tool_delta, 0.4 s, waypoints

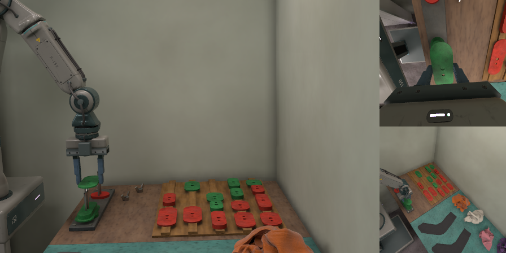R -292 357 1349, 0 100 0, 100 0 -1, 51. Base. Camera 478, -1 16 99, 100 3 0

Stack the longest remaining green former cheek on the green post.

R500488506501500500490 B500500500
